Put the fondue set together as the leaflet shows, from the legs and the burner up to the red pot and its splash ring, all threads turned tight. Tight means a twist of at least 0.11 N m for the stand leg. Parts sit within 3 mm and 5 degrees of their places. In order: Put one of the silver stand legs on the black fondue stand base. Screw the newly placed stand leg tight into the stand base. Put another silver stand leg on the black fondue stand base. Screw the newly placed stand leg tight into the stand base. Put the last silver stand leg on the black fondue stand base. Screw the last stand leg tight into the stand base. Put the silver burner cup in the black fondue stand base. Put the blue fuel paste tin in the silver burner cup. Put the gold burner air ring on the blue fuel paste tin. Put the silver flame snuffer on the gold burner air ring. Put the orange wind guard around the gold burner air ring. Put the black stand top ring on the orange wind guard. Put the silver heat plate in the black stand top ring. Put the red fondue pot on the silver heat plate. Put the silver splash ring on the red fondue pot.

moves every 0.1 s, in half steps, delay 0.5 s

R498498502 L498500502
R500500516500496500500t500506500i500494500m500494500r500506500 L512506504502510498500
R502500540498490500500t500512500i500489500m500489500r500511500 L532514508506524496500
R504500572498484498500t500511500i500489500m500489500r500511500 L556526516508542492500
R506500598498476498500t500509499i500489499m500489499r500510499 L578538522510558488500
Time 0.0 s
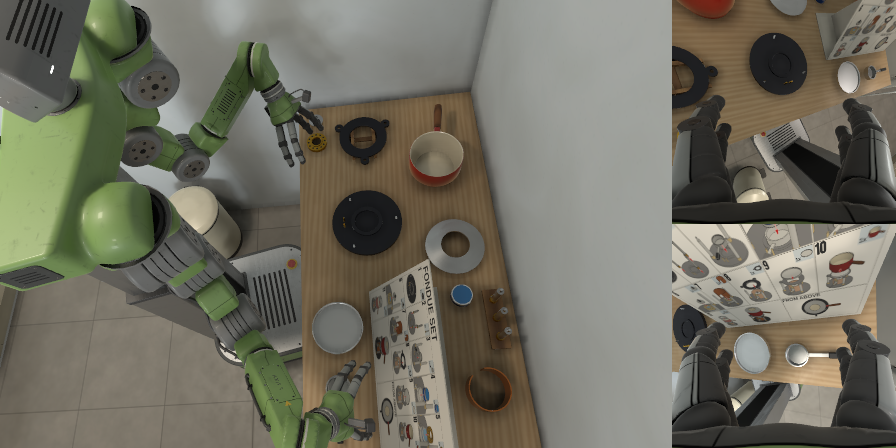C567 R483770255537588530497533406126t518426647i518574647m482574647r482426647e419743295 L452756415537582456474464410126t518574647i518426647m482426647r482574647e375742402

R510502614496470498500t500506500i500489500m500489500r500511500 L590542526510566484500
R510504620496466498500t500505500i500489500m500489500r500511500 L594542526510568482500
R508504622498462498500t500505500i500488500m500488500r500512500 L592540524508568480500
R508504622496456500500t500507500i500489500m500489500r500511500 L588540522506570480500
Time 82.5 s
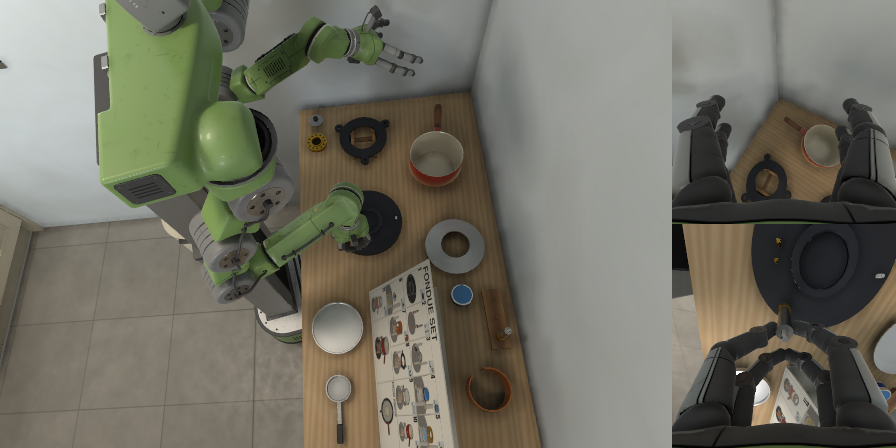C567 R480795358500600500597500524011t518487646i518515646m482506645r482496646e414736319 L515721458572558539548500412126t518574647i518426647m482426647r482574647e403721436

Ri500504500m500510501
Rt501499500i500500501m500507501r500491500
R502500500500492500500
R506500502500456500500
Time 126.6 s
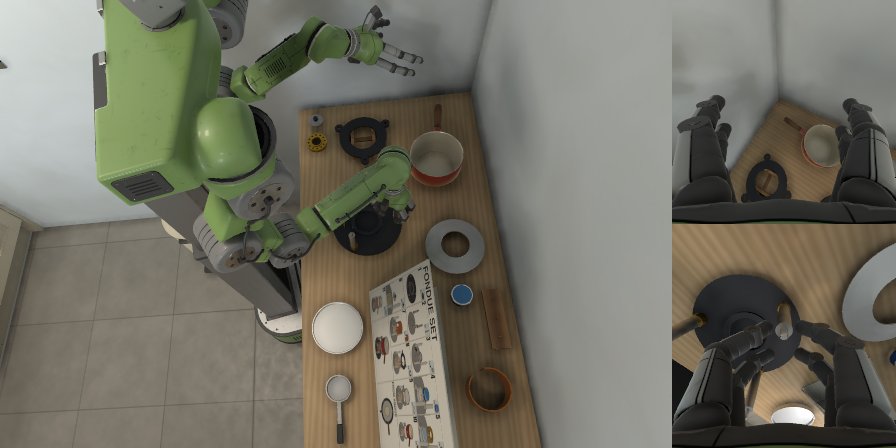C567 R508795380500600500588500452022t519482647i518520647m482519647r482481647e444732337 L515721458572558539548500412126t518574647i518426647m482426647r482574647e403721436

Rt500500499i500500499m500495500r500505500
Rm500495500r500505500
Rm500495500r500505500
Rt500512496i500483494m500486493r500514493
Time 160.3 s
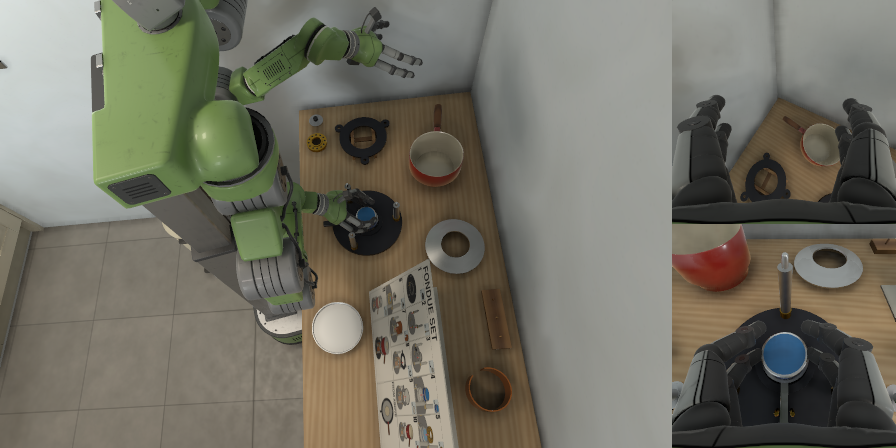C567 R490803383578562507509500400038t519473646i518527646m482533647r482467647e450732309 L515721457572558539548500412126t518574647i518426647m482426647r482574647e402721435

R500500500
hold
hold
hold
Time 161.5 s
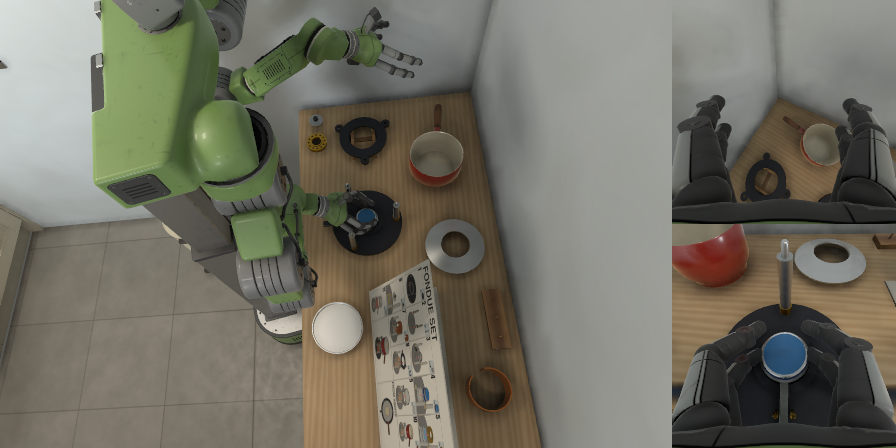C567 R490805383578562507509500400039t519473646i518527646m482534647r482467647e450733310 L515721457572558539548500412126t518574647i518426647m482426647r482574647e402721435

Rm500478493r500521493
Rm500480494r500520494
Rm500482495r500518495
Rm500483496r500517496
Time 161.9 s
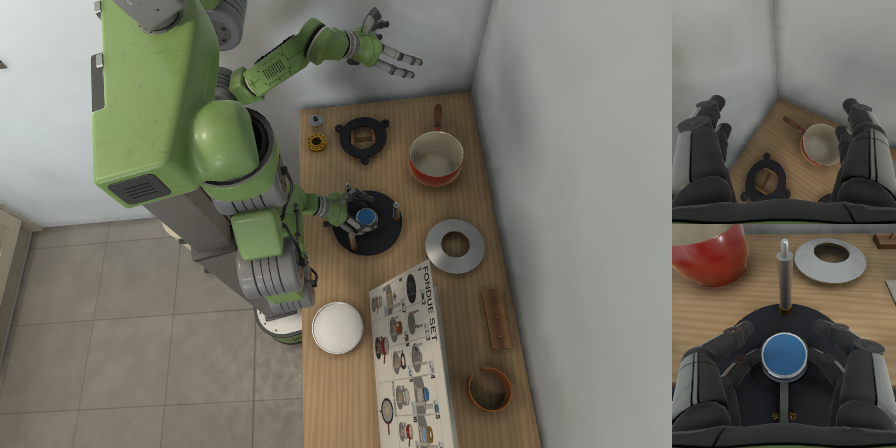C567 R490806383578562507509500400067t519458646i518541647m482534646r482467646e450733310 L515721457572558539548500412126t518574647i518426647m482426647r482574647e402721435

Rm500485496r500516496
Rm500486497r500514497
Rm500488498r500513498
Rm500489498r500511498
Rm500491499r500510498
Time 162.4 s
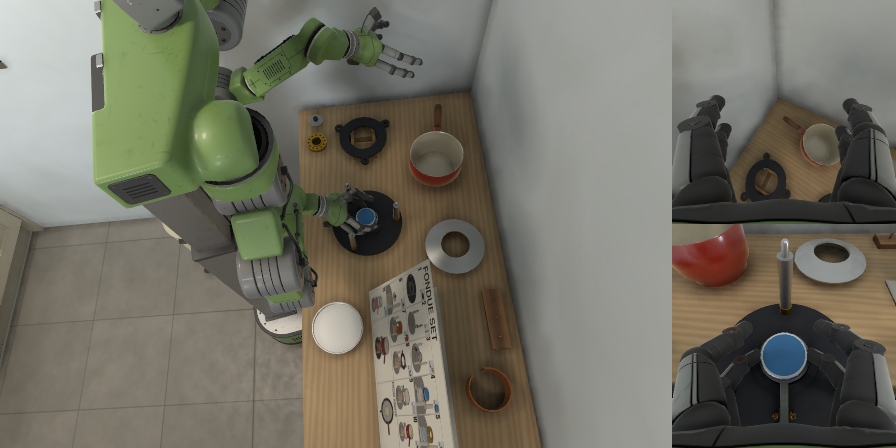C567 R490806383578562507509500400068t519458646i518541647m482534645r482466645e450733310 L515721457572558539548500412126t518574647i518426647m482426647r482574647e402721435

Rm500492499r500509499
Rm500494499r500507499
Rm500495500r500506500
Rm500496500r500504500
Rm500498500r500503500
Rm500499500r500502500
Rm500500501r500501500
Rm500501500r500499500
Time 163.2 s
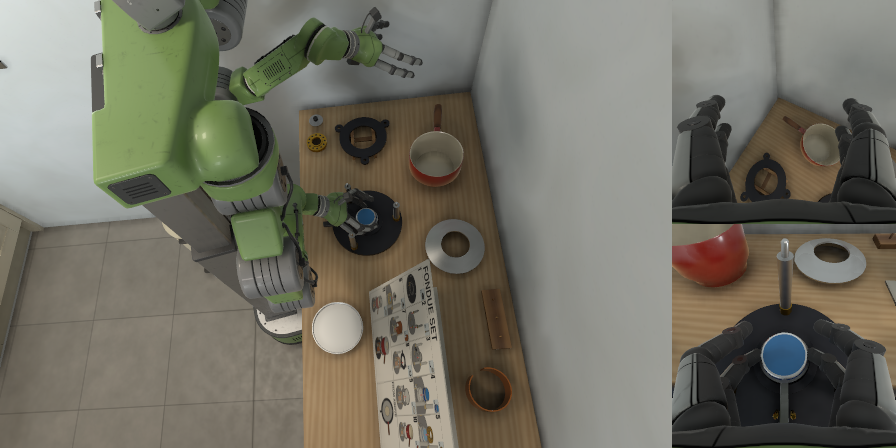C567 R490806383578562507509500400068t519458646i518541647m482535646r482465646e450733310 L515721457572558539548500412126t518574647i518426647m482426647r482574647e402721435

Rm500502500r500498500
Rm500502500r500497500
Rm500504500r500495500
Rm500504500r500495500
hold
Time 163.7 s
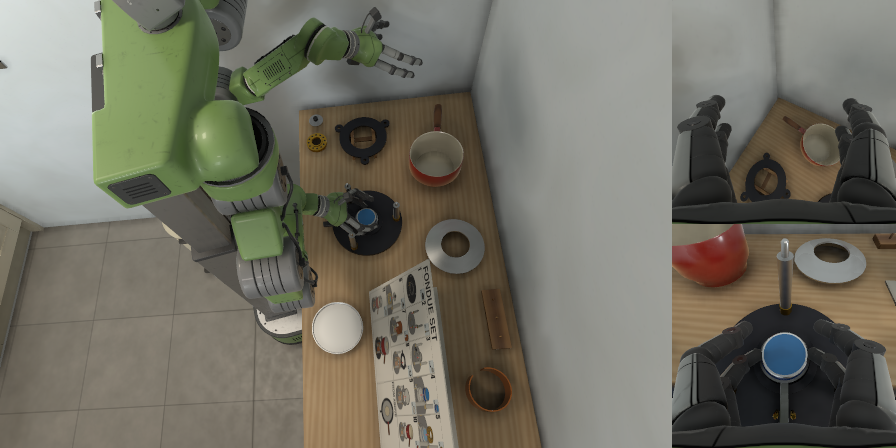C567 R490806383578562507509500400068t519458646i518541647m482536647r482465646e450733310 L515721457572558539548500412126t518574647i518426647m482426647r482574647e402721435

Rm500502500
hold
hold
R500476500500498500500
R502450500500492500500
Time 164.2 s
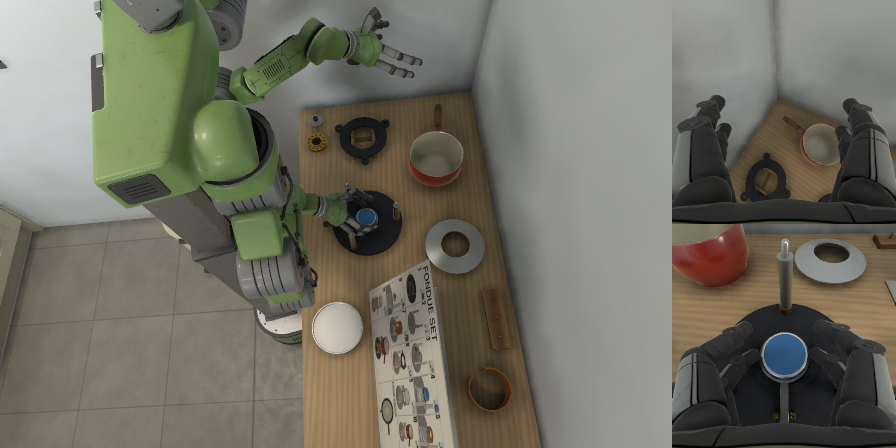C567 R490806383578562507509500400068t519458646i518541647m482540647r482460646e450733310 L515721457572558539548500412126t518574647i518426647m482426647r482574647e402721435

R512428502500478498500
R520414510500462498500e482464428
R508408528500452498500
R490412552502450496500t500498500i500503500m500503500r500497500
R466434576502460496500t500492500i500509500m500509500r500491500
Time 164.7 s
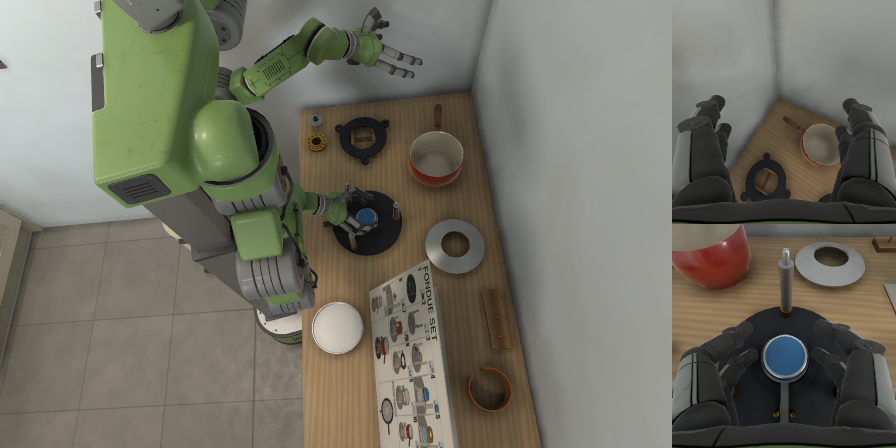C567 R490802383578562508511500401068t519458646i518541647m482541647r482459646e450732309 L515721457572558539548500412126t518574647i518426647m482426647r482574647e402721435

R446458590500472498500
R434476598500482500500
R430486598500486500500
R426490598500490500500
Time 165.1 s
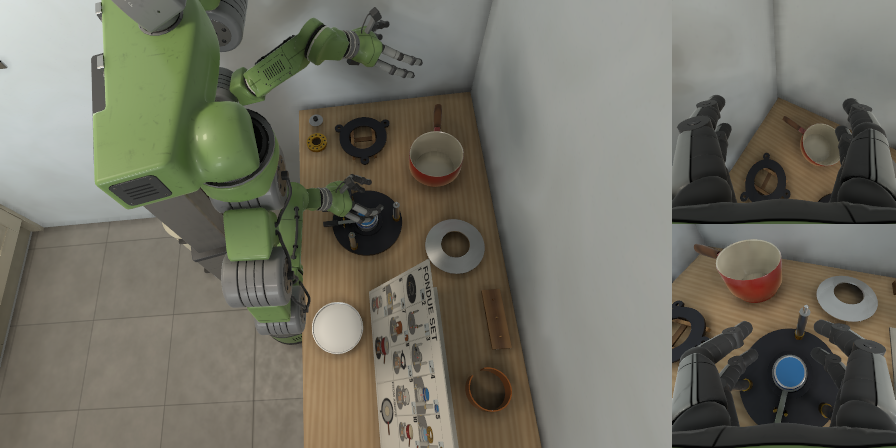C567 R492784388573561530538500408068t519458646i518542647m482541647r482459646e447725297 L515720456572558539548500412126t518574647i518426647m482426647r482574647e402722435

R424496596500490500500
R424504594500486502500
R428512594500480502500
R434526592502472500500
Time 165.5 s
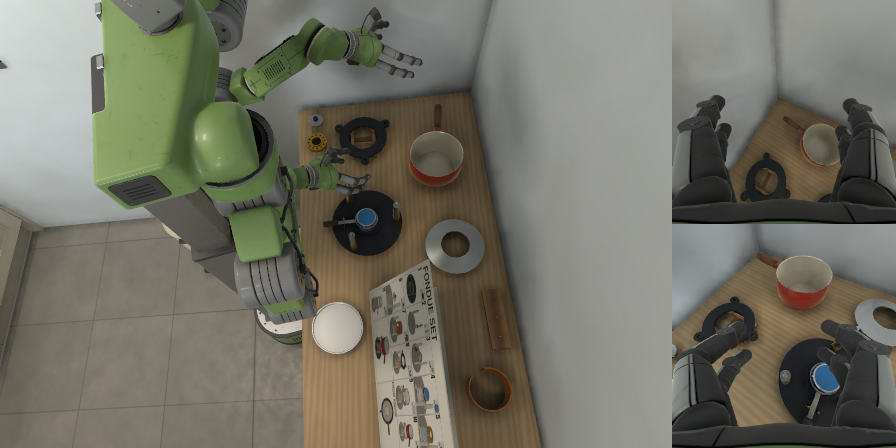C567 R480775408567560544555500417084t519450646i518550647m482550647r482450646e452726303 L515721456572558539548500412126t518574647i518426647m482426647r482574647e402722435

R440542588502464500500
R450562576500452502500
R464578566500442502500
R480588546502438502500
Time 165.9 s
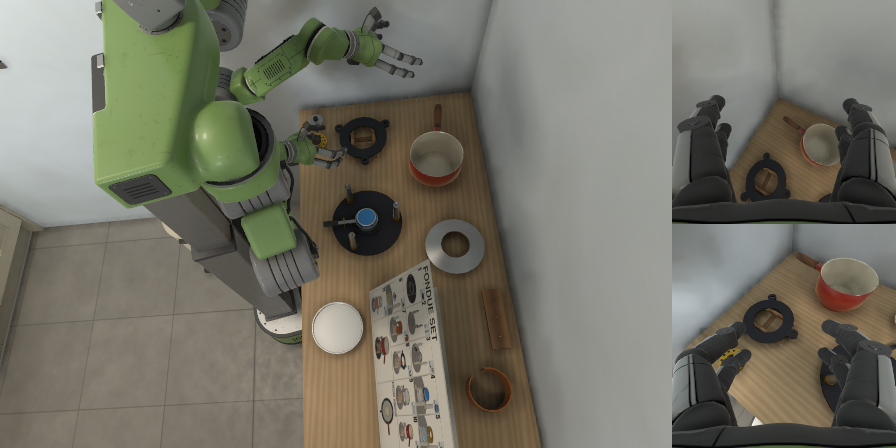C567 R464775429563560550563499422084t519450646i518550647m482550647r482450646e451732323 L515721457572558539548500412126t518574647i518426647m482426647r482574647e403722435

R492586528504442502500
R498568514504454502500
R500544508502468502500
R502522502502484502500
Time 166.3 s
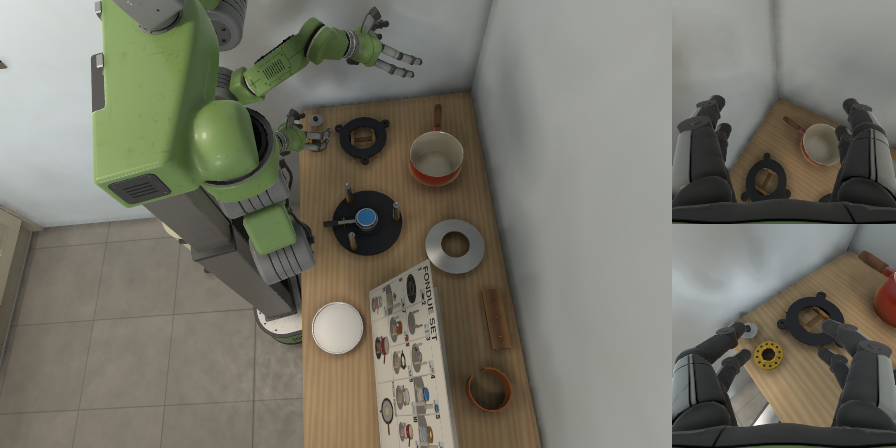C567 R451786448546560566583498444084t519450646i518550647m482550647r482450646e447736335 L514721457572558539548500412126t518574647i518426647m482426647r482574647e402722435

R502508498
hold
hold
hold
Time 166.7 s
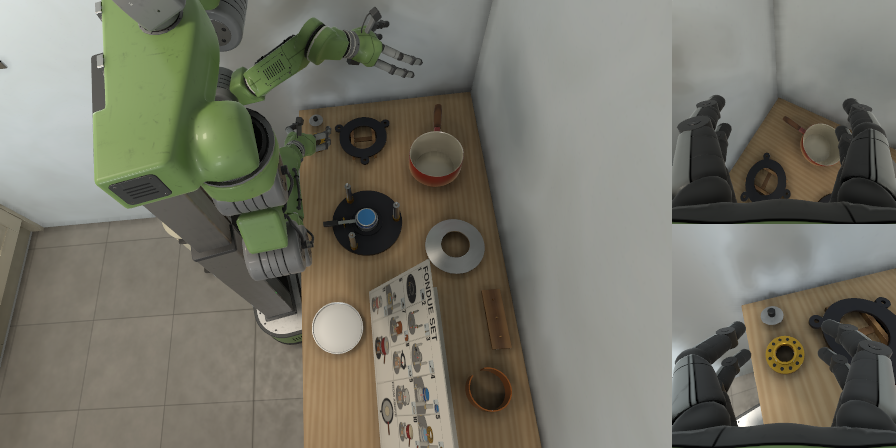C567 R448802455519559579597499478084t519450646i518550647m482550647r482450646e447739334 L515721457572558539548500412126t518574647i518426647m482426647r482574647e402722435

hold
R504514510
R506528520
R506532520500498500500
R504532512t499503500i500497500m500497500r500503500
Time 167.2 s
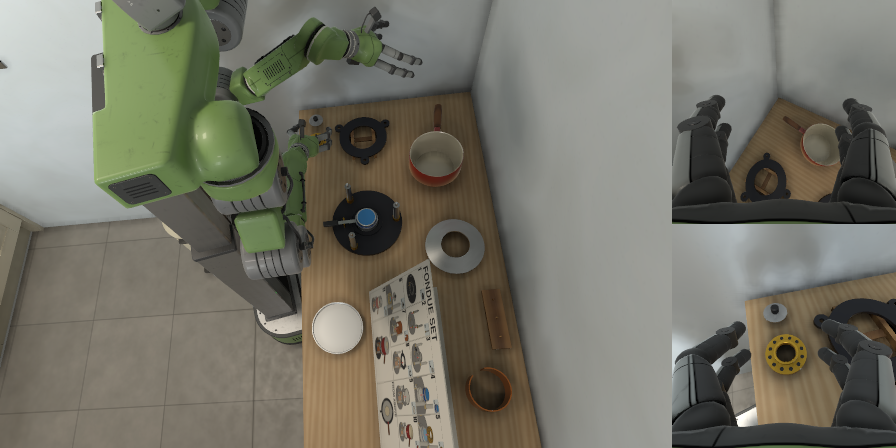C567 R448804455515558580598500482084t519450646i518550647m482550647r482450646e447739334 L515721457572558539548500412126t518574647i518426647m482426647r482574647e402722435

R502530504t499506500i500495500m500495500r500506500
R500528500t500502500i500498500m500498500r500502500
R500516498t500503500i500496500m500496500r500504500
Rt500499500i500501500m500501500r500499500
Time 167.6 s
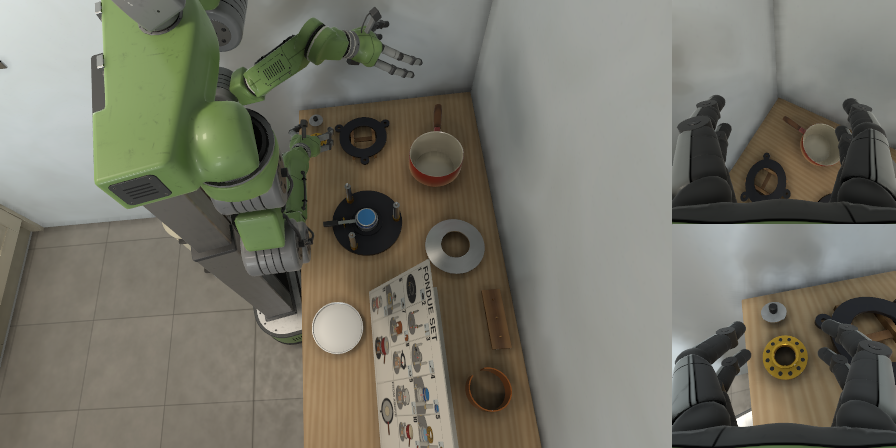C567 R449807458515558580598500482084t519450646i518550647m482550647r482450646e446739337 L515721457572558539548500412126t518574647i518426647m482426647r482574647e402722435

Ri500501500m500501500
Rt500500501i500497500m500497500r500503500
Rt500507500i500491500m500491500r500510500
Rt500512500i500488500m500488500r500512500
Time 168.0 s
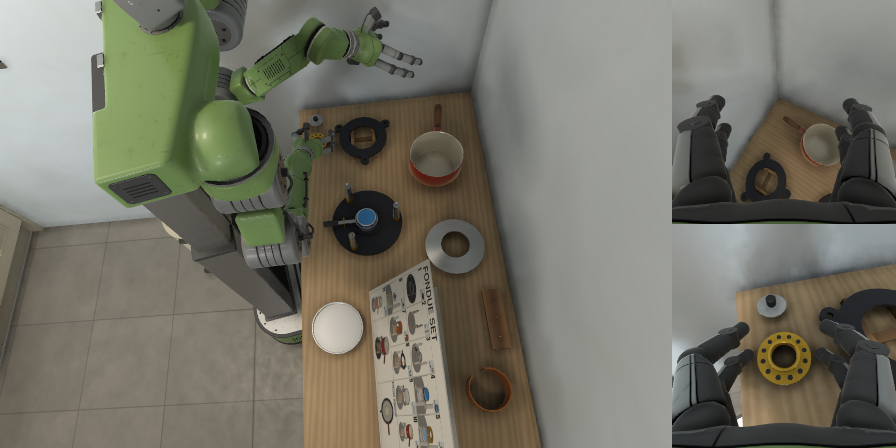C567 R449814460514558580598500483077t518454646i518547646m482547647r482454646e446741341 L515721457572558539548500412126t518574647i518426647m482426647r482574647e402722435

Rt500511500i500495500m500495500r500505500
Rt500505500i500495500m500501500r500499500
Ri500496500m500495500r500505500
Rt500507499i500485498m500484498r500516498
Rt500516496i500475494m500471494r500528494
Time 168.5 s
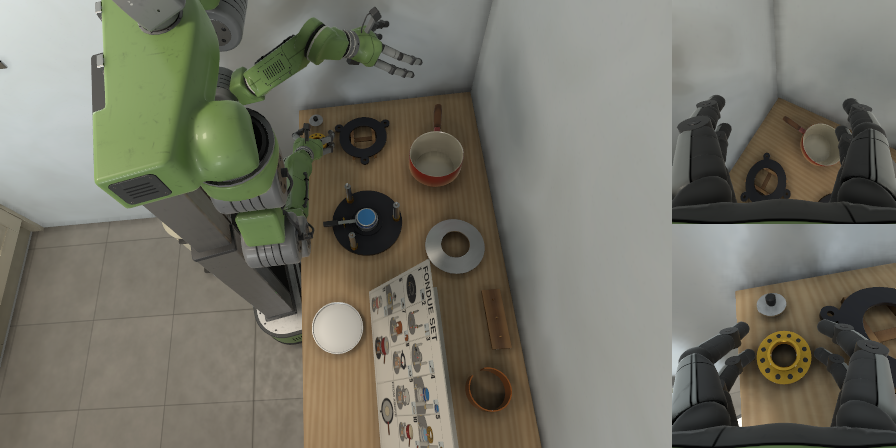C567 R450814459514558580598500483072t518455647i518544647m482544647r482457646e446741342 L515721457572558539548500412126t518574647i518426647m482426647r482574647e402722435

Rt500519495i500473491m500467491r500533491
Rt500494501i500510502m500494500r500505500
Rm500494500r500505500
Rm500493500r500506500
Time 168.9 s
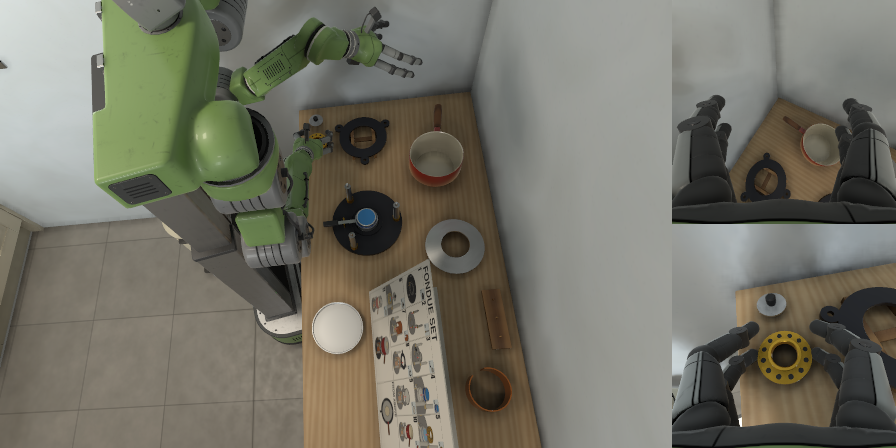C567 R449814459514559580598500483055t518465647i518536647m482541647r482460646e446741342 L515721457572558539548500412126t518574647i518426647m482426647r482574647e402722435

Rm500491499r500508500
Rm500490499r500509499
Rm500489499r500510499
Rm500488499r500511499
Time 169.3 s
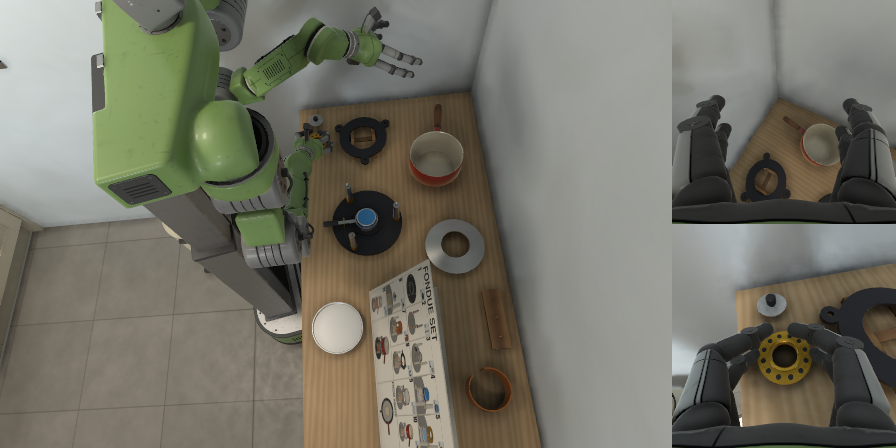C567 R449814459514558580599500483018t518480643i518514641m482538647r482462646e446741342 L515721457572558539548500412126t518574647i518426647m482426647r482574647e402722435

Rr500512499
R500498500m500487498r500513499
R502480500498502500500m500486498r500514499
R506456498m500485498r500515498
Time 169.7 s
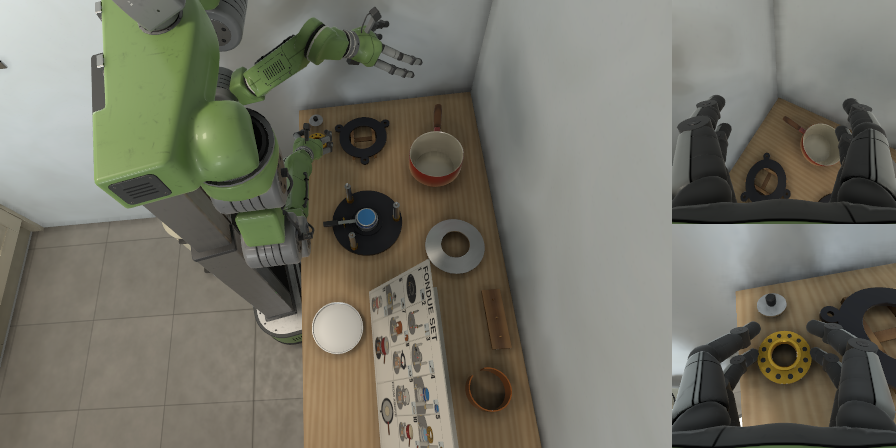C567 R449814459514558580598500483051t518467646i518534647m482539647r482461647e446741342 L515721457572558539548500412126t518574647i518426647m482426647r482574647e402722435

R524438496500506500500r500516498
R544432488500510500500m500484497
R556430474500514500500m500483497r500517497
R562434456500518498500m500482497r500518497
R564442442502520498500m500482497r500519496
R564448432502522500500m500481497r500520496
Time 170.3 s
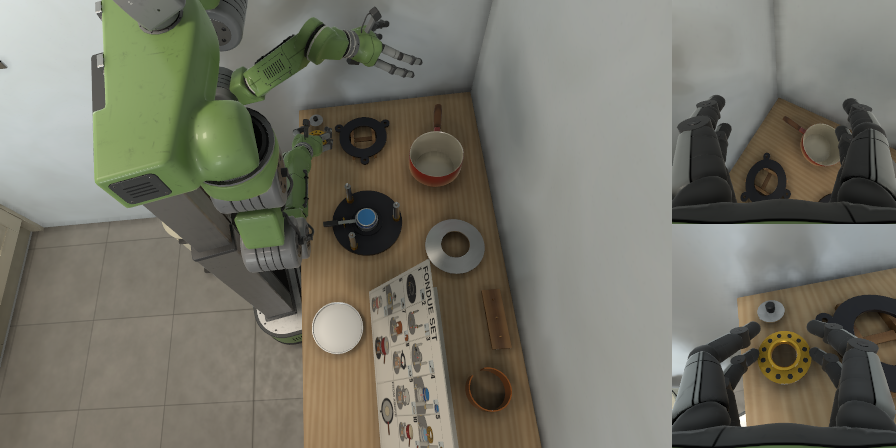C567 R451808459515559579598500481051t518466646i518534647m482538647r482461647e446740340 L515721457572558539548500412126t518574647i518426647m482426647r482574647e402722435

R562452426500524500500m500480496
R560456424500524498500m500479496r500521496
R560458422500524498500m500478496
R560458422500526498500r500522495
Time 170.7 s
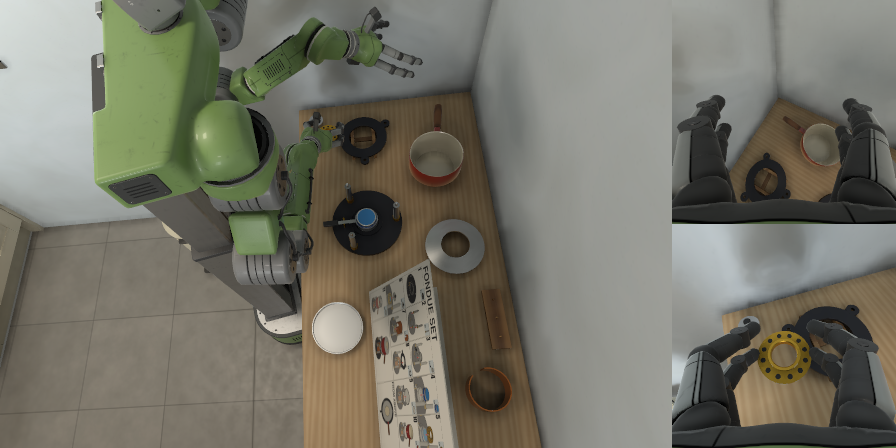C567 R463793452524560577596500471051t518466646i518534647m482538647r482461647e446736331 L515721457572558539548500412126t518574647i518426647m482426647r482574647e402722435

R558462420500526498500m500477496r500523495e470490448 Le500498500
R558464420500526498500m500476495r500524495
R556466416500528498500r500524494
R554470414500530498500m500475495r500525494
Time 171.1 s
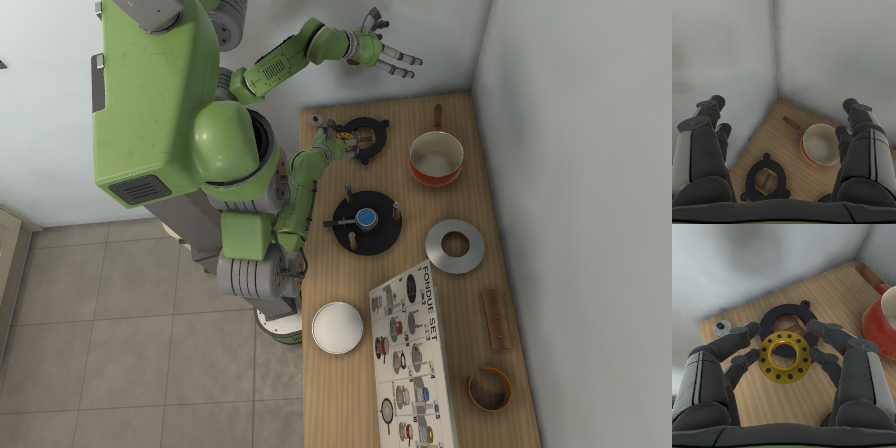C567 R477783436535559572590500456051t518466646i518534647m482538647r482462647e444731318 L515721457572558539548500412126t518574647i518426647m482426647r482574647e402722435

R550482410500536498500m500474494
R544496408500542500500m500473494r500526494
R528520410500550500500m500472494
R512544416498554498500r500527493
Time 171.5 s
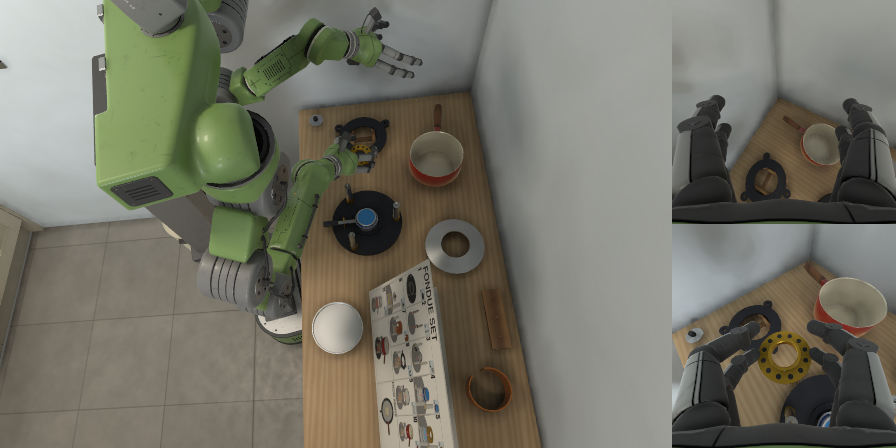C567 R489775418548560564580500440051t518466646i518534647m482538647r482462647e437727307 L515721457572558539548500412126t518574647i518426647m482426647r482574647e402722435

R492566438500554498500m500471493r500528493
R474582456500552498500m500470493
R464586474500546496500r500529492
R460580486500538498500m500469492
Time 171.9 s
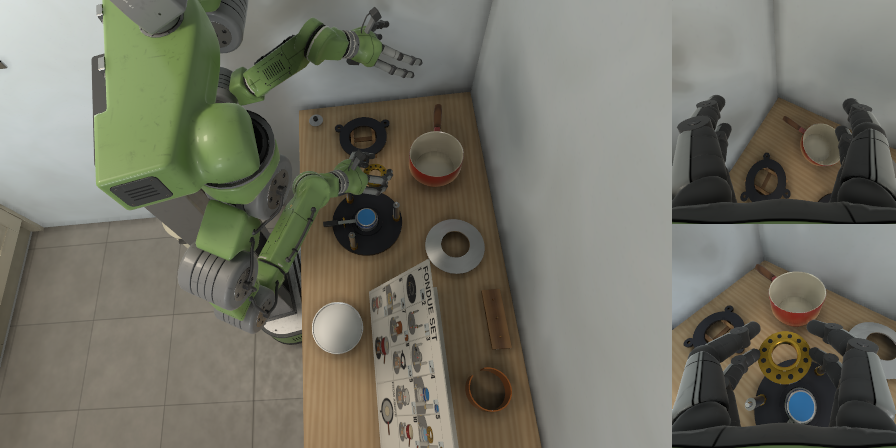C567 R499772399563560549561500421051t518466646i518534647m482538647r482462647e429722299 L514721457572558539548500412126t518574647i518426647m482426647r482574647e402721435

R466562492500528500500m500468492r500530492
R474544496500520500500r500531492
R486522498m500467491r500531491
Rm500466491r500532491
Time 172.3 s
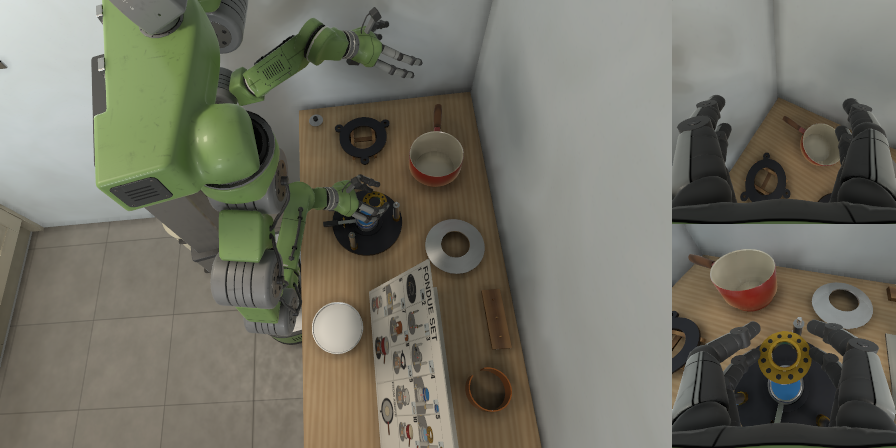C567 R496787385577560522528500404051t518466646i518534647m482538647r482462647e442726297 L515720456572558539548500412126t518574647i518426647m482426647r482574647e402721435

hold
R500500500m500465490r500533490
Rm500464490
Rr500534490
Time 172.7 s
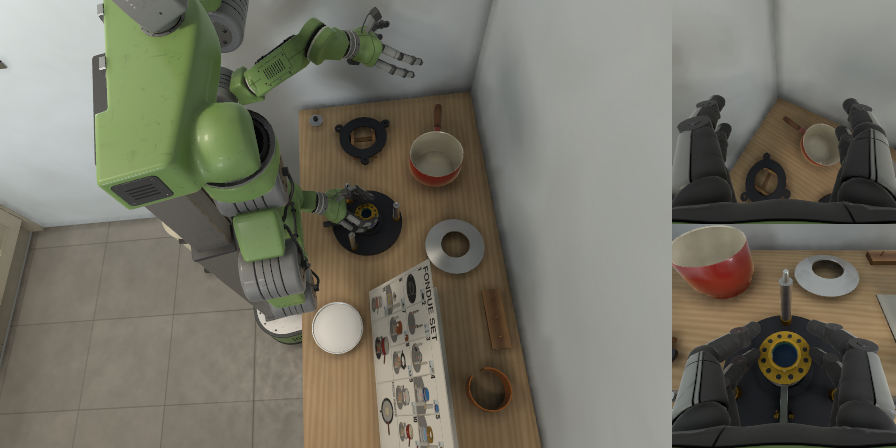C567 R490799383580559508509500400051t518466646i518534647m482538647r482463647e451733307 L515721457572558539548500412126t518574647i518426647m482426647r482574647e402721435

Rm500463489e502526494
R500500502r500535490
Rm500462488r500536489
hold
Rm500461487
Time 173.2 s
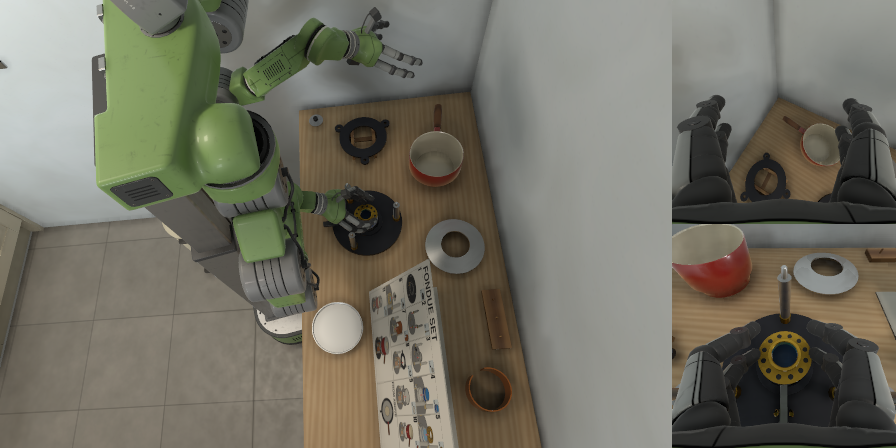C567 R490800383580559507509500400051t518466646i518534647m482538647r482463647e451733308 L515721457572558539548500412126t518574647i518426647m482426647r482574647e402721435

Rm500460487r500537488
R498502500r500538488
R500506500m500459487
R500510500m500459486r500539487
R500512498
R500512500r500540487
R500510500500502500500
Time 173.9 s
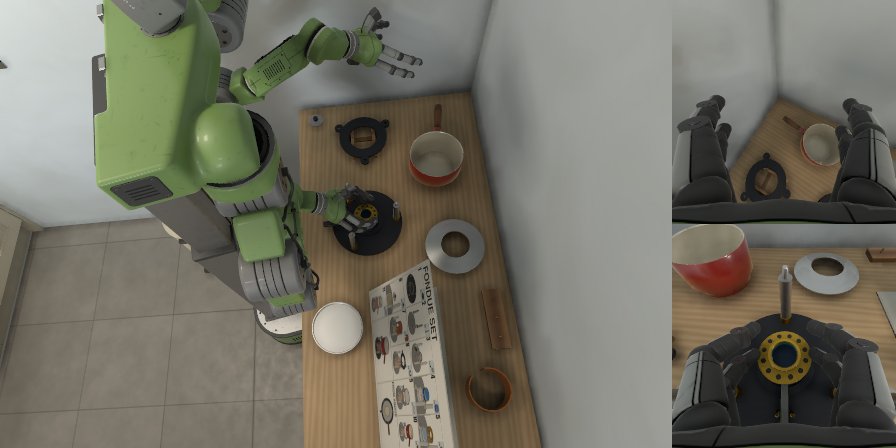C567 R490800383580559507509500400051t518466646i518534647m482538647r482463647e451733308 L515721457572558539548500412126t518574647i518426647m482426647r482574647e402721435

R498510500
R498508500r500541486
hold
hold
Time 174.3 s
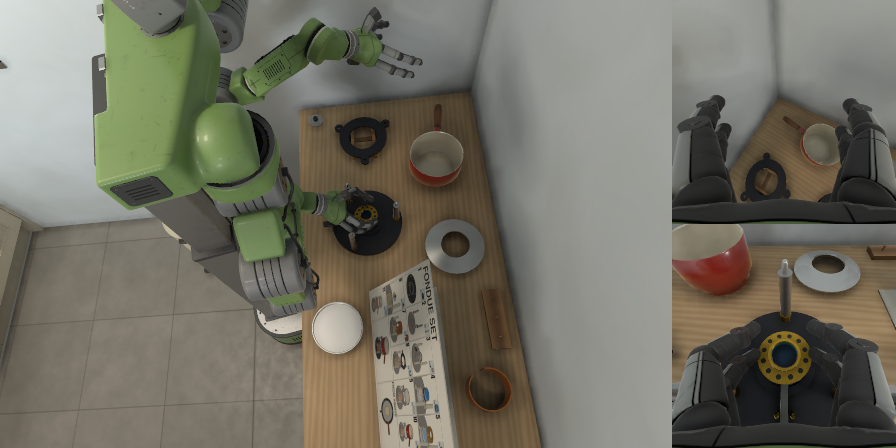C567 R490802383580559507509500400051t518466646i518534647m482538647r482463647e451734309 L515721457572558539548500412126t518574647i518426647m482426647r482574647e402721435

Rt500496500i500504500m500462488r500537488
Rt500490500i500510500m500467490r500532490
R500502500t500487500i500513500m500472493r500528493
Rm500473493r500526493
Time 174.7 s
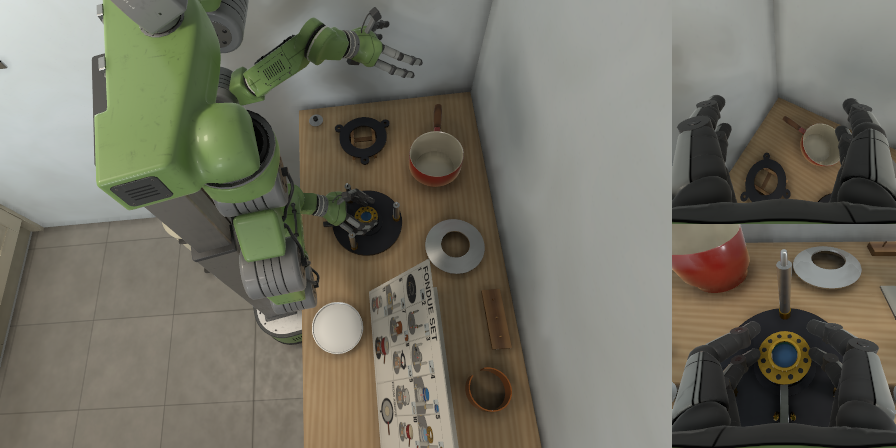C567 R490804383580559507508500400051t518466646i518534647m482538647r482463647e451734310 L515721457572558539548500412126t518574647i518426647m482426647r482574647e402721435

Rm500475494r500524494
Rm500477494r500523495
Rm500478495r500521495
Rm500480495r500520496
Rm500482496r500518496
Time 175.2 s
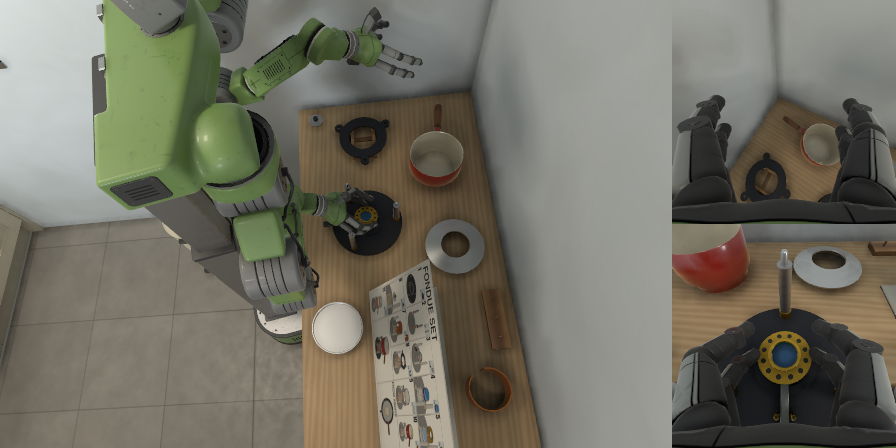C567 R490804383580559507508500400068t518458646i518542647m482538647r482462647e451735310 L515721457572558539548500412126t518574647i518426647m482426647r482574647e402721435

Rm500484497r500517497
Rm500485497r500515497
Rm500487498r500514498
Rm500488498r500512498
Rm500490499r500511499
Rm500492499r500509499
Rm500493499r500507499
Rm500495500r500506500
Rm500496500r500504500
Rm500497500r500503500
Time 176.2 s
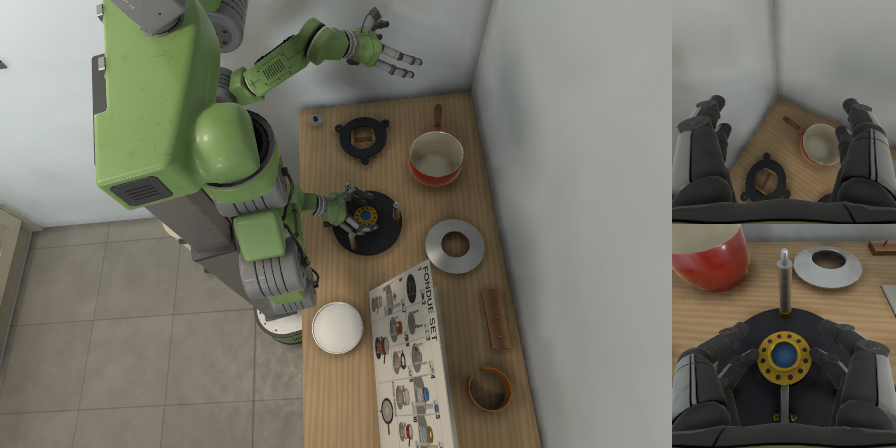C567 R490804383580559507508500400078t518453646i518547647m482539646r482461646e451735310 L515721457572558539548500412126t518574647i518426647m482426647r482574647e402721435

Rm500499500r500501500
Rm500500501r500500501
Rm500501500r500499500
Rm500502500r500498500
Rm500503500r500497500
Rm500504500r500495500
Rm500505500r500495500
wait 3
R502480500r500499500 L496522508500494500500t500494500i500506500m500506500r500494500e496510500
R506458500 L490546518500486500500t500489500i500511500m500511500r500489500
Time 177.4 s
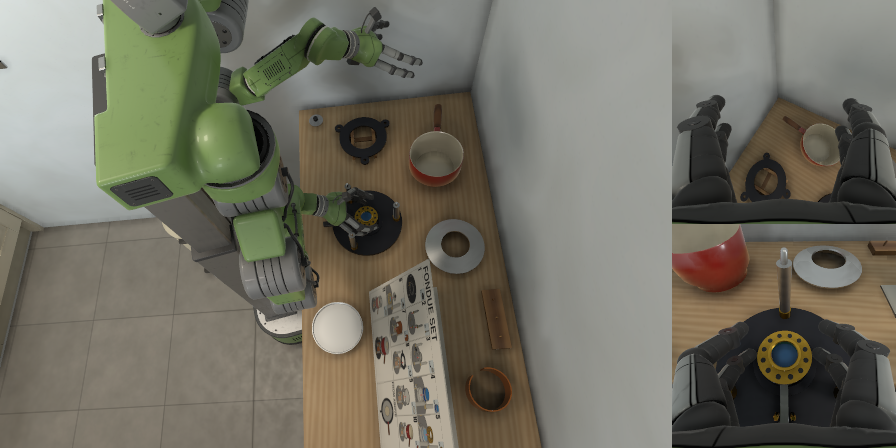C567 R490804383580559507508500400078t518453646i518547647m482544647r482456647e451735310 L515721457572558539548500412126t518574647i518426647m482426647r482574647e402721435

R526450500500502500500 L484570528500476502500t500489500i500512500m500512500r500488500
R552448500500504498500 L476590536498468502500t500491500i500511500m500511500r500489500
R574448502500506498500 L468602538498464502500t500493500i500511500m500511500r500489500
R588448502500508498500 L462604538498462502500t500495500i500511500m500511500r500489500
R596444498500510498500 L452602534500460502500t500495500i500511500m500511500r500489500
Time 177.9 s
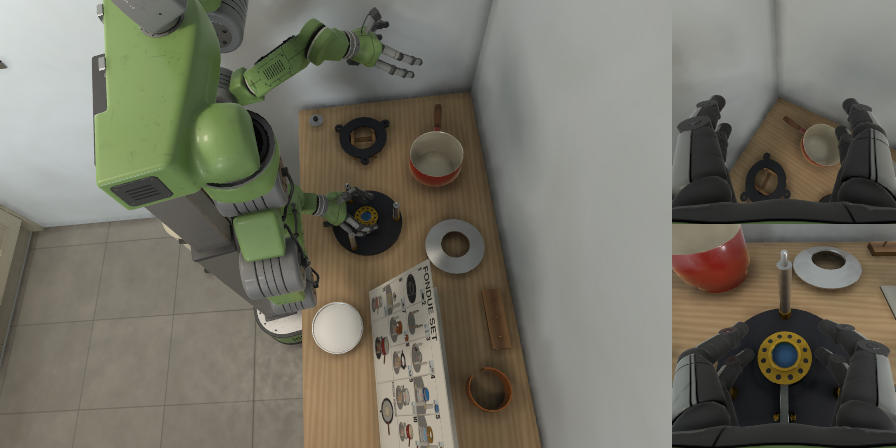C567 R491803383580559507508500400078t518453646i518547647m482546647r482454647e451734309 L514722457571558540550500413126t518572647i518428647m482428647r482572647e402722435

R596442496500510498500 L444598530500458502500t500494500i500511500m500511500r500489500
R592438490500510498500 L436594526498456502500t500492500i500511500m500511500r500489500
R586434484500512498500 L430590522498456502500t500491500i500511500m500511500r500489500
R578428474500512496500 L422586516498460502500t500491500i500512500m500512500r500488500
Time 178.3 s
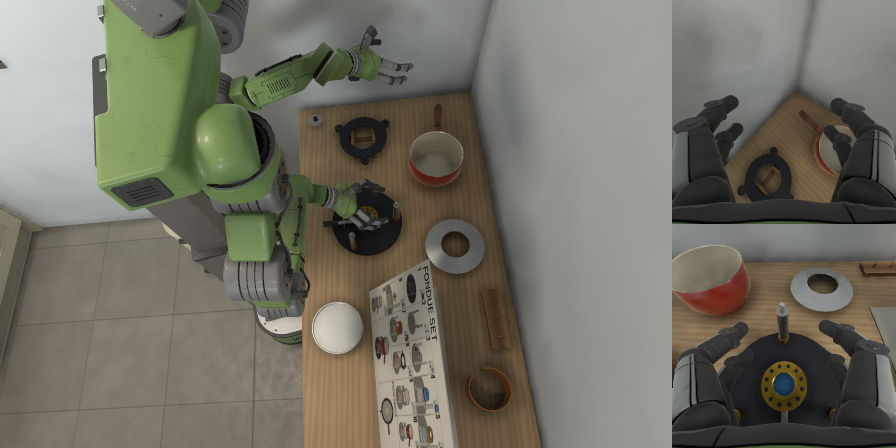C567 R501792383580559505506500400078t518453646i518547647m482546647r482453647e443732307 L509741465560559554567500426101t518559647i518443647m482443647r482557647e398726436

R568424464498512496500 L418580514498462500500t500491500i500512500m500512500r500488500
R552418452498514498500 L412578512498462500500t500492500i500512500m500512500r500488500
R536416444500516498500 L410574510498464502500t500490500i500506500m500506500r500494500
R520422442500514498500 L406570508496464502500t500488500i500506500m500506500r500494500
